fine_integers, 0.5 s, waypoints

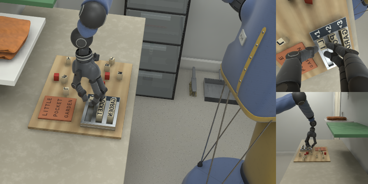R 755 7 61, -12 4 -99, -73 67 12, 19, tips 0 -22 177, 15 22 177, -15 17 176. Base. Camera 955 1358 1148, -22 -76 -61, -97 21 9
75457,716,6149,12240,-27852,-1277,1945,0,-2242,17669,1517,2233,17718,-1517,1673,17600,0,0,0

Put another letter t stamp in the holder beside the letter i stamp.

74443,-1624,8649,13536,-27426,-1158,2270,0,-2299,17668,1517,2396,17841,-1517,2140,17757,-29,32,3
